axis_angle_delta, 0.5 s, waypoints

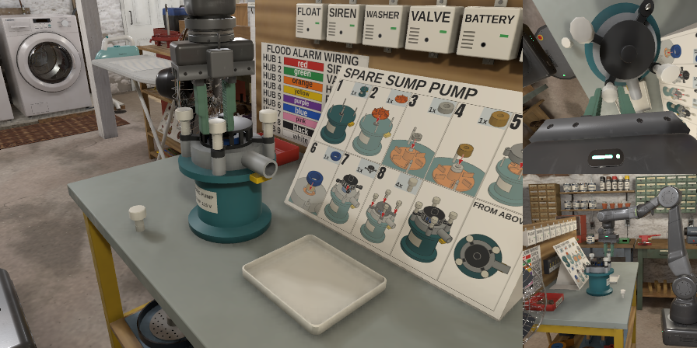R 473 -182 214, 1 0 -100, 96 -27 1, 28. Base. Camera 156 -691 396, 57 72 -41, 78 -62 -1

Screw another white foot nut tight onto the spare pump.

position: 0.0 0.0 -0.1; rotation: 0.00 0.00 -1.00 63.6; gripper: 0.0
base: 0.0 0.0 0.0
